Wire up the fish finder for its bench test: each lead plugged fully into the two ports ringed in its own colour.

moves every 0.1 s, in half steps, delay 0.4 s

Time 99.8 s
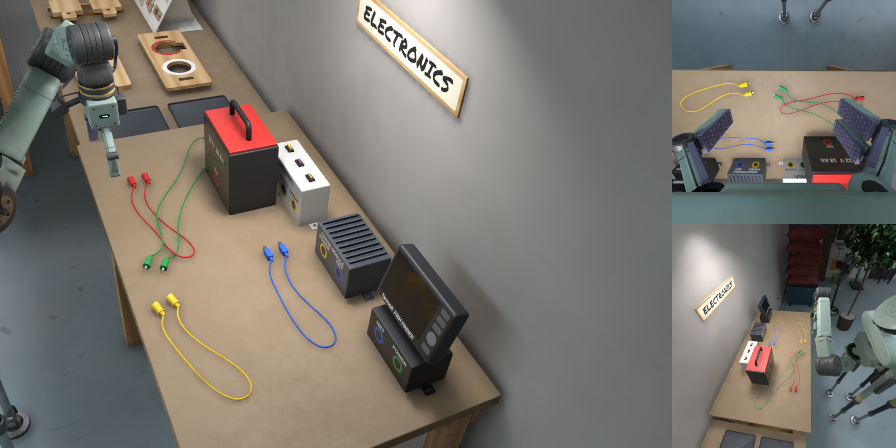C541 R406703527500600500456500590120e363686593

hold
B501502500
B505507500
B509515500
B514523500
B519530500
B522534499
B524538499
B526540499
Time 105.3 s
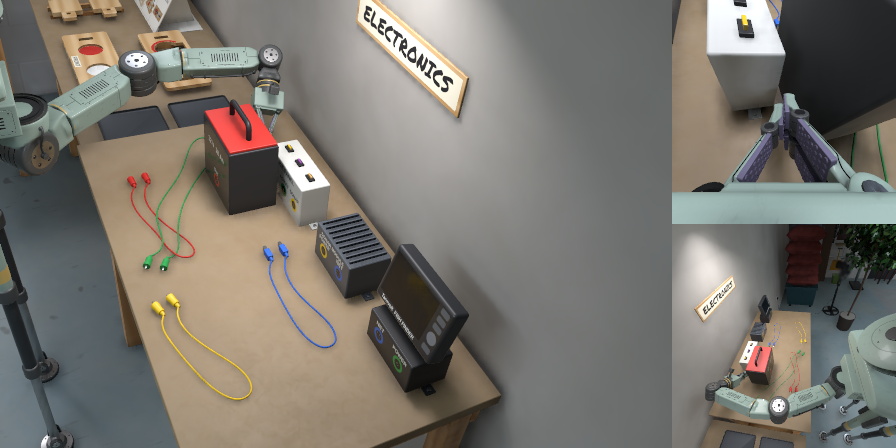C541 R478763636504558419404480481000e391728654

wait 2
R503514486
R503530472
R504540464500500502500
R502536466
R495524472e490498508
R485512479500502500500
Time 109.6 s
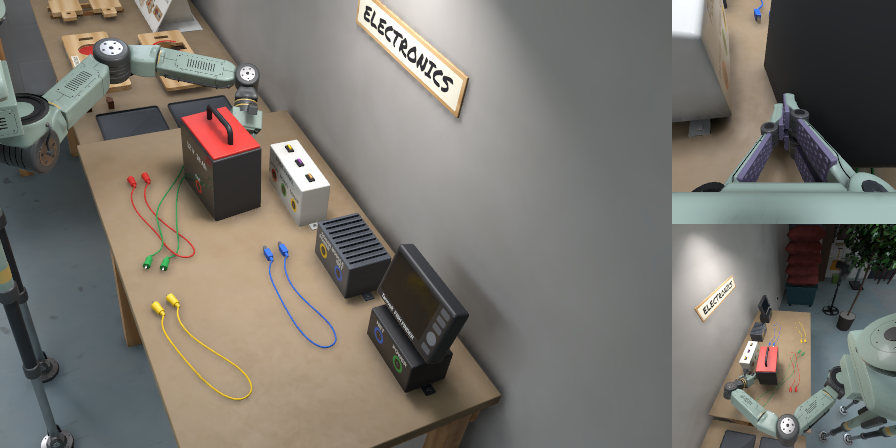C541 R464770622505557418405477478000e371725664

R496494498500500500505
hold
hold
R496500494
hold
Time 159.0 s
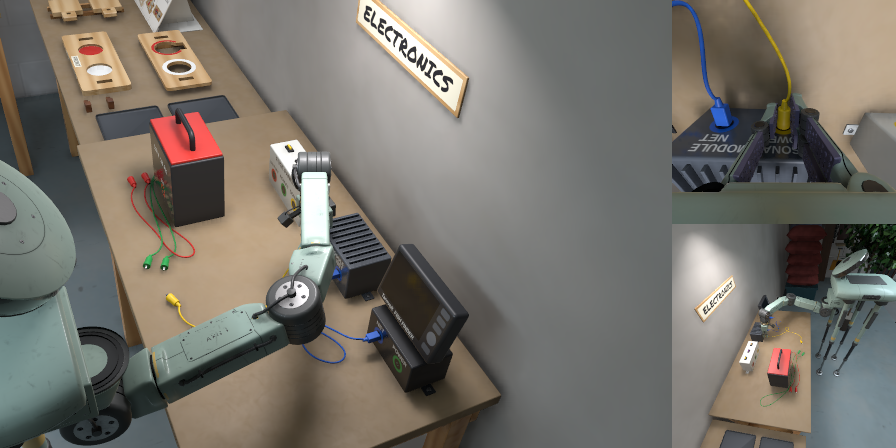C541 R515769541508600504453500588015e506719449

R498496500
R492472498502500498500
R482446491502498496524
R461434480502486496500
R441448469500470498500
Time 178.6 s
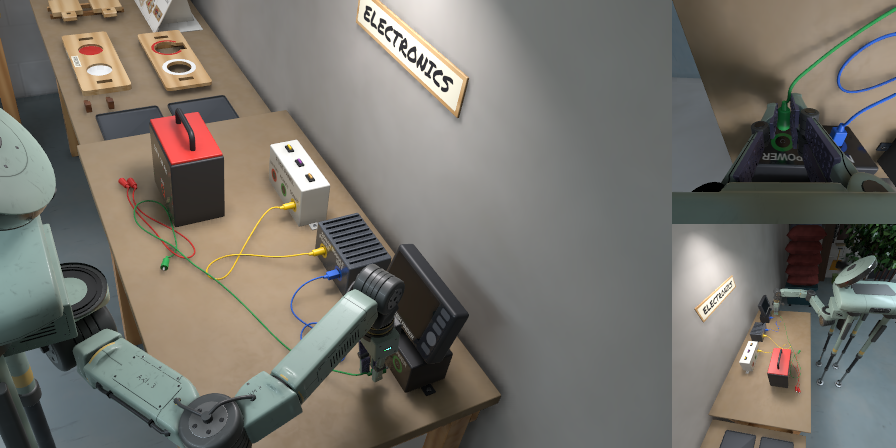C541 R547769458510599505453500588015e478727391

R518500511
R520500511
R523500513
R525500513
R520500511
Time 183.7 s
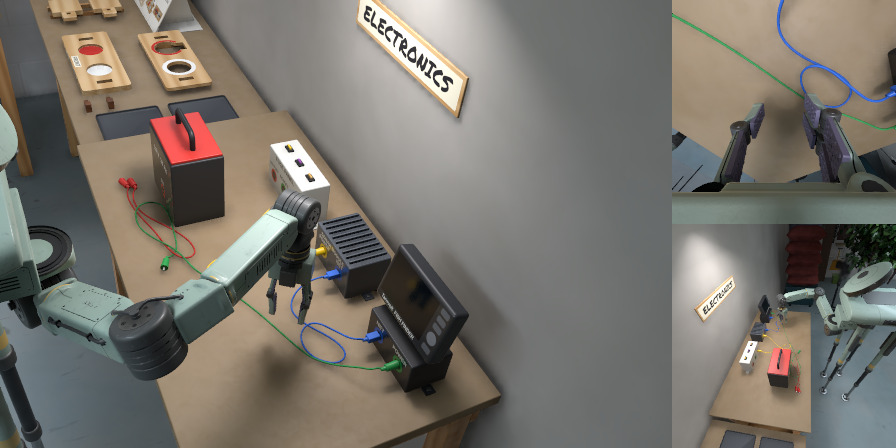C541 R500758486499600492599500484050e448704418

B486546500
R500500500 B486544499
B487542499
B487540500
B488538500
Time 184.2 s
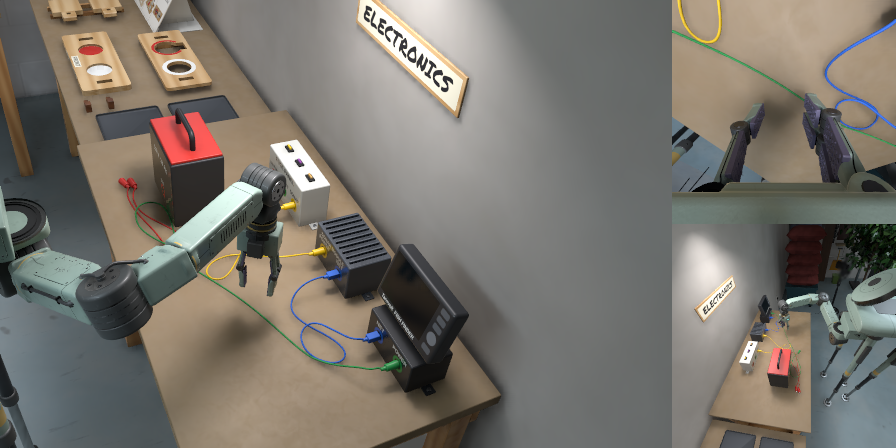C541 R483758504499600492599500484050e431704435

B489534500
B490531500
B491528500
B493523500
B494519500
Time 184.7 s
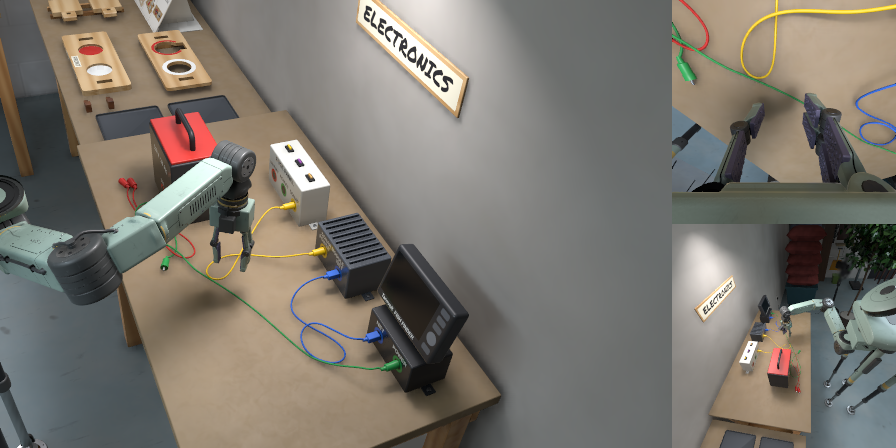C541 R467758520499600491599500484050e416704451

B495515500
B497510500
B499505500
hold
hold
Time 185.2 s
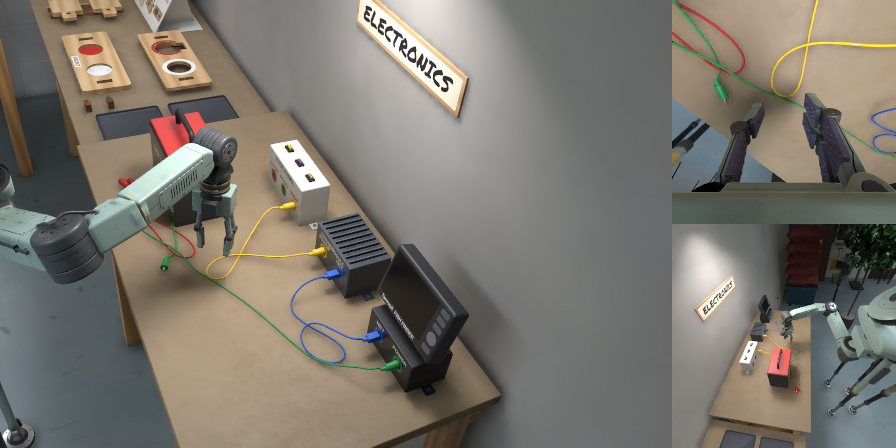C541 R458758530499600491599500484050e406704461

hold
hold
R496502502
R470506505500494500500
R440512509500486500500
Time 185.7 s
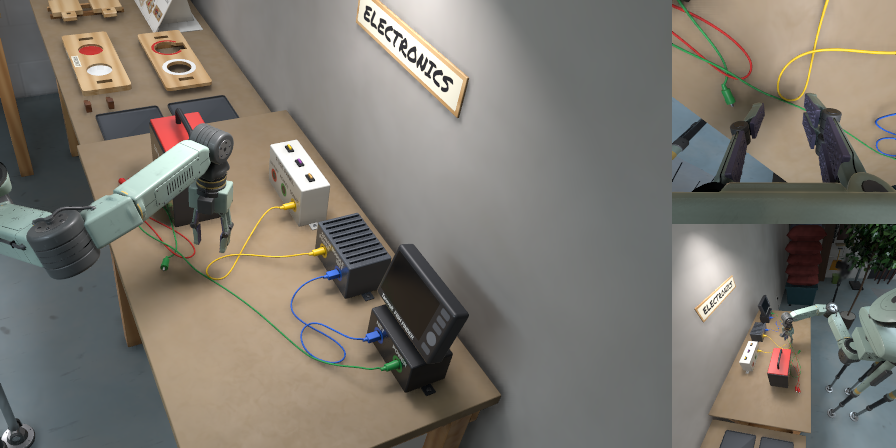C541 R456758532499600492599500484050e404704464

R405518516500480500500
R391520521500476500500
R397520517500478502500e483512475
R421516512500484502500e501536480
R460508506500492502500e508534490
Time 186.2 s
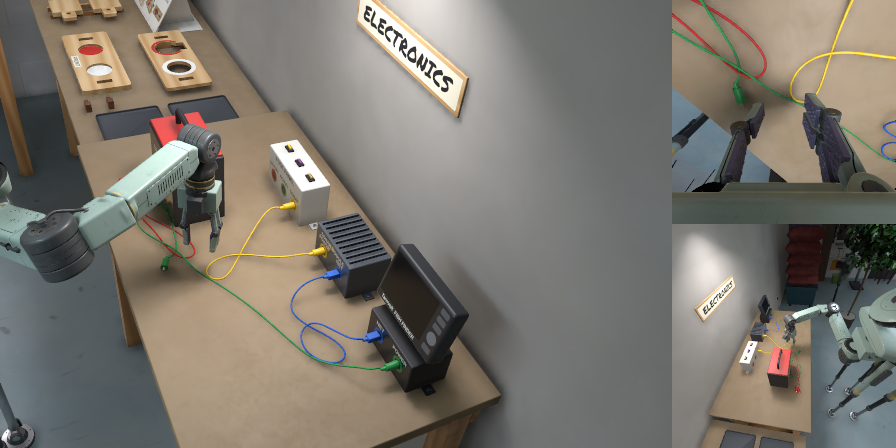C541 R448760533500600491599499490050e402704461

R486504503
hold
hold
R502520494500518502479
R503542488500536502500
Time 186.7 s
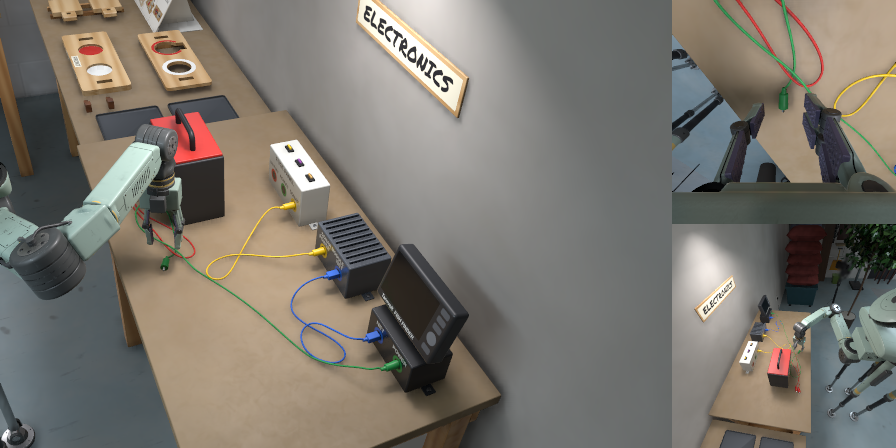C541 R428763536501600491600499504050e399709456

R503552486502540502500
R501548488502532500500
R500544492500520500500
R498538498
R502524506
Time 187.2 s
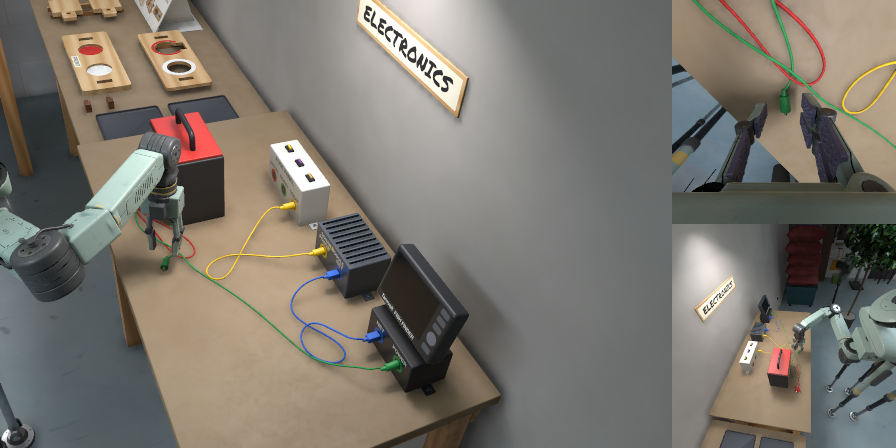C541 R429769535498600491599501488039e399710455

R502512510500500498471
R504502510
R502500504
hold
hold
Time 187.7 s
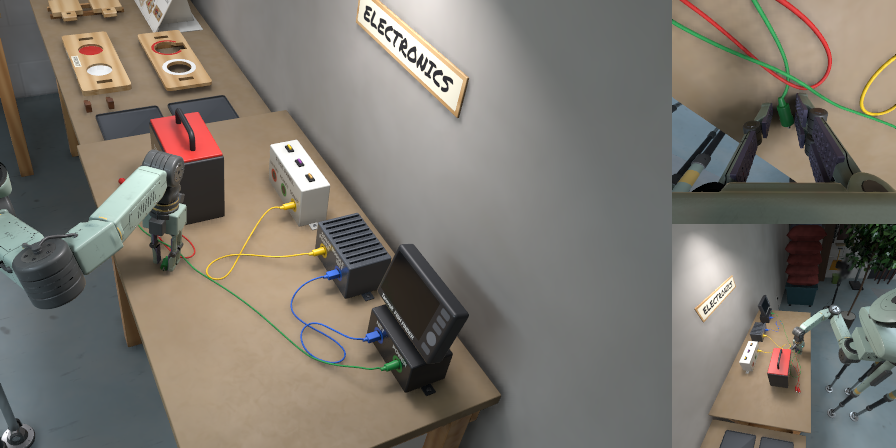C541 R429778534497600492597501476029e399713454

hold
hold
hold
hold
hold
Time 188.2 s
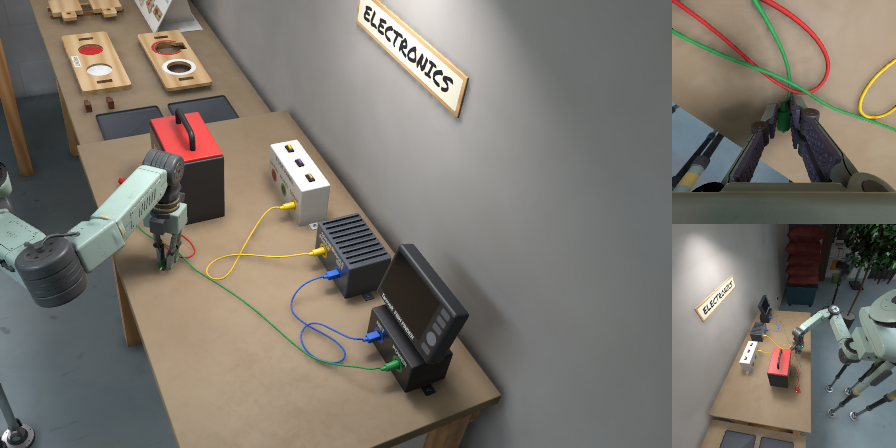C541 R429778535498600492597500476016e400713455

R507482480500498500500
R516466457500496500500
R533460431500490502500
R548466418500482502500
R560468417500474500500
R570464425500464500500
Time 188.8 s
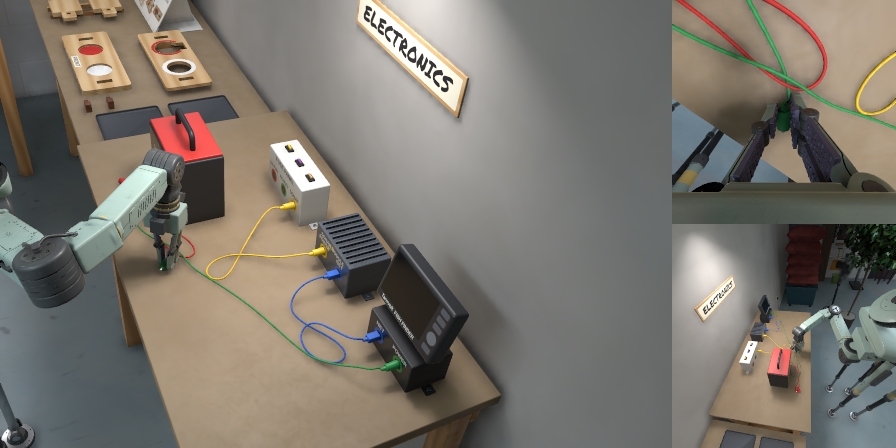C541 R430776532498600492597500477015e399712454

R580458458498446500500
R588454500498428500500
R588454546498416498500
R583456574498412498500
R578462596500408498500
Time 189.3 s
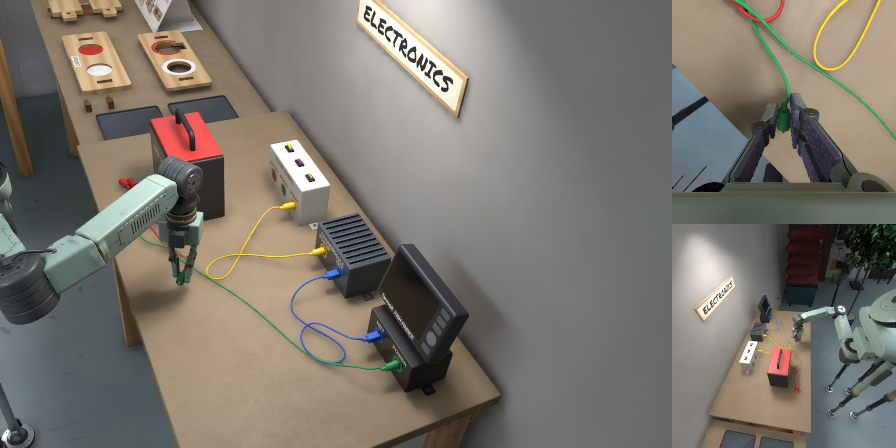C541 R444766513499600492600501499015e391714446

R575466608500406498500
R567472617500408498500
R558478623500412496500
R550484632502414498500
R542492632500420498500
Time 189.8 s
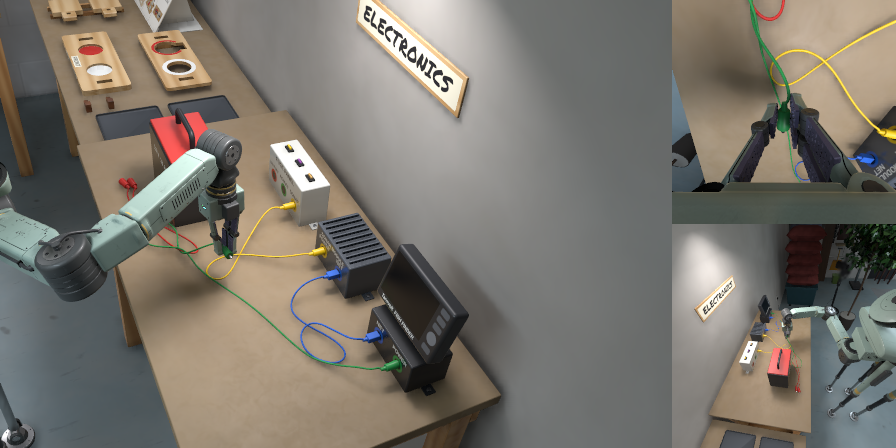C541 R466755528504600494573502568015e406714461

R532496634500424498500
R526498639502426498500
R510504635502434500500
R496512628500444502500
R489522612500454502500
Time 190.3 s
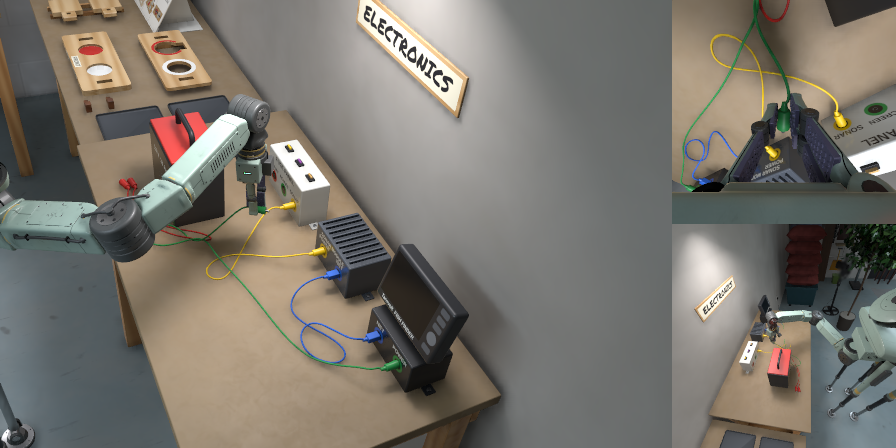C541 R479751559507600498508501600015e422715487

R490534588500466502500
R496550550500482500500
R501562528500490500500
R503564512
R504558506
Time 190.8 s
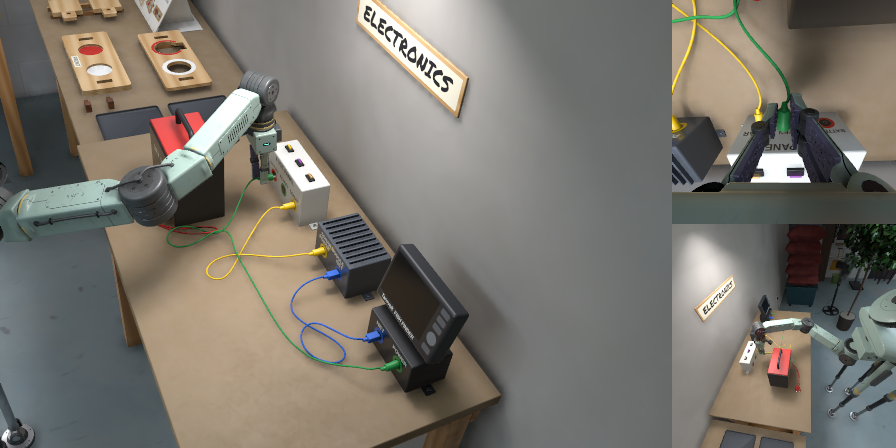C541 R479754590505600502459501591015e428717515

R502536502
hold
hold
hold
R498500492502500498500
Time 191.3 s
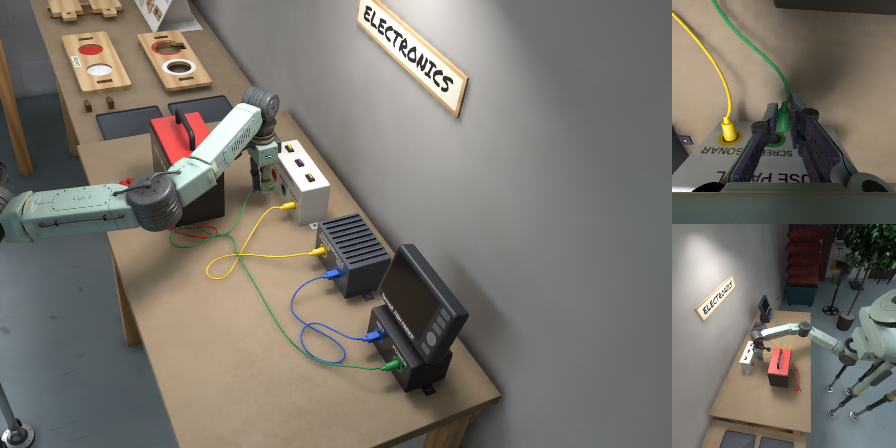C541 R480769595505600502453501588015e430724519

R499500486504498496500
R505498484
R511498488
R512500495
R514500501
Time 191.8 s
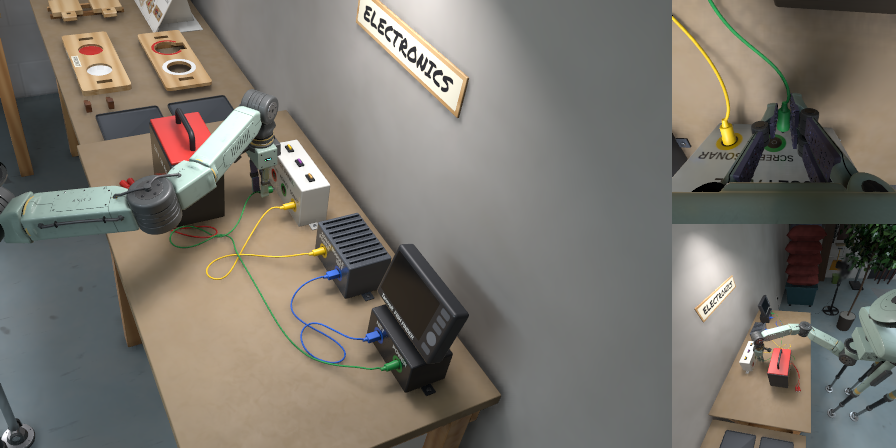C541 R480769594506600503453500588015e430725518

R516500505
R520500509
R522500511
R520500509
R516500509500500498500
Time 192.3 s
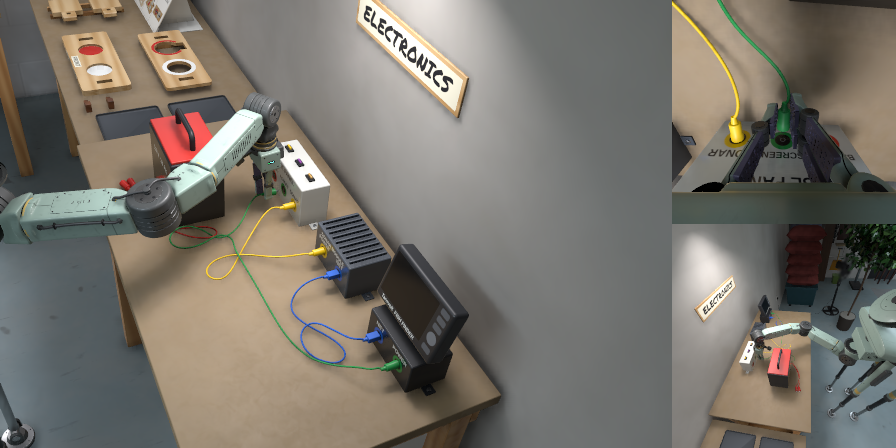C541 R482769593506600504452500588015e430725516

R518500507
R520500509
R522500509
R516500507
hold
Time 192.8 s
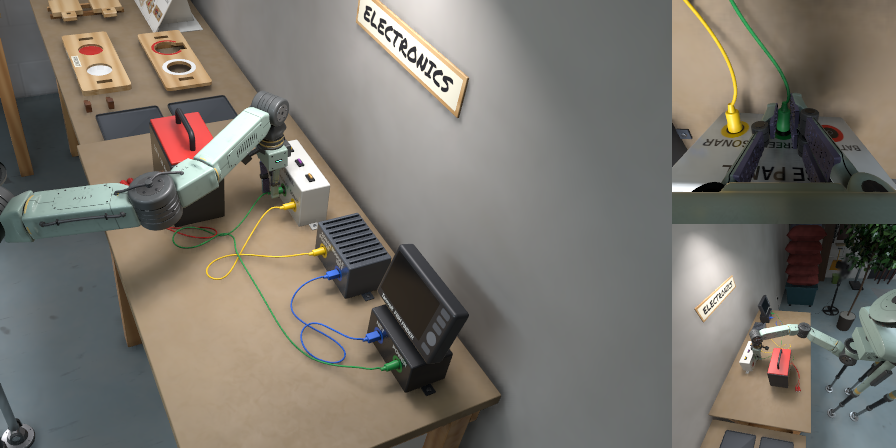C541 R486769595506600503452500588015e430725521

hold
R506498502502500498500
R500498500500500500511
R498498498
hold
hold
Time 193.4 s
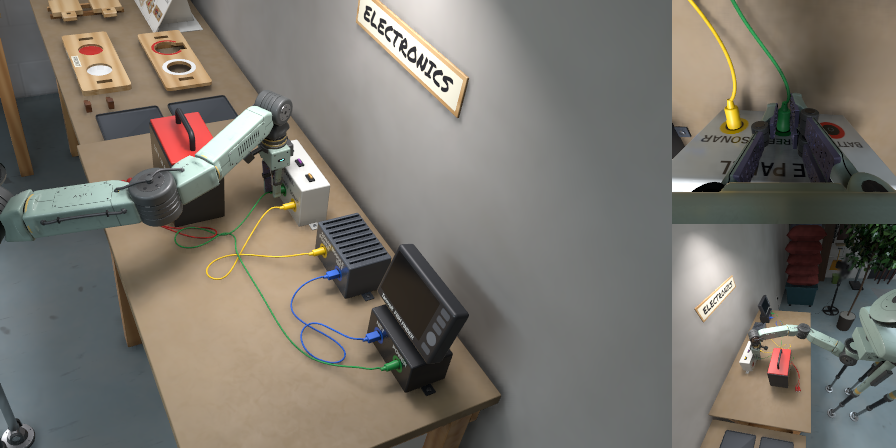C541 R487769595505600503452500588015e430725524

R498494500
R494470500502502498500
R486442499502508496524
R471428513500528496500
R459430530498554500500
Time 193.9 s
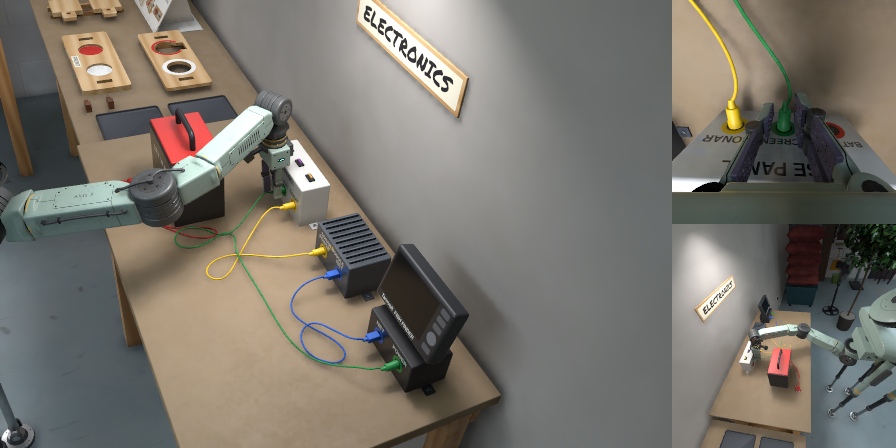C541 R487769595505600502452500588026e430725524

R447448554496578502500
R443464565496596504500
R439472573496606504500
R437474573498608506500
R434472577500610506500
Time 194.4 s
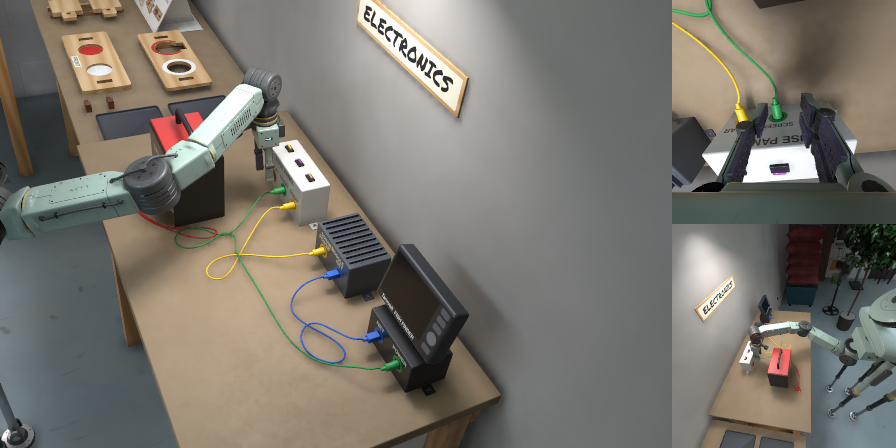C541 R480754599507600501476501597045e428717525

R434472577500610506500
R430474577500610506500
R424476577502610504500
R414478580504612502500
R408480580506610502500
